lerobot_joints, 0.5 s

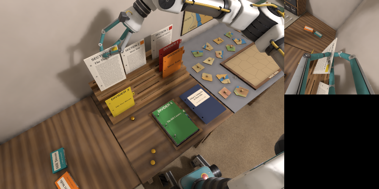R joints 102 14 -72 86 105 -60 70, 631 253 1185, 8 77 -63, 99 0 14, 0, tips 0 -8 198, 3 3 199, -4 3 199. Torso joints 303. Base. Camera 125 276 1607, 52 -15 -84, -41 -91 -9
{"j1.pos": 102.1, "j2.pos": 14.3, "j3.pos": -72.0, "j4.pos": 86.4, "j5.pos": 104.9, "j6.pos": -59.9, "j7.pos": 69.8, "grip.pos": 0, "thumb_x.pos": 0.0, "thumb_y.pos": -8.4, "thumb_z.pos": 198.2, "index_x.pos": 3.1, "index_y.pos": 3.4, "index_z.pos": 199.4, "middle_x.pos": -4.1, "middle_y.pos": 3.5, "middle_z.pos": 198.9, "t1.pos": 303.3, "forward.pos": 0.0, "left.pos": 0.0, "turn_left.pos": 0.0}

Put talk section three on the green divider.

{"j1.pos": 102.1, "j2.pos": 35.4, "j3.pos": -68.0, "j4.pos": 110.5, "j5.pos": 109.9, "j6.pos": -61.4, "j7.pos": 75.4, "grip.pos": 24, "thumb_x.pos": 0.0, "thumb_y.pos": 16.9, "thumb_z.pos": 187.2, "index_x.pos": -29.6, "index_y.pos": -16.8, "index_z.pos": 179.5, "middle_x.pos": 27.3, "middle_y.pos": -15.6, "middle_z.pos": 179.6, "t1.pos": 302.2, "forward.pos": 0.0, "left.pos": 0.0, "turn_left.pos": 0.0}
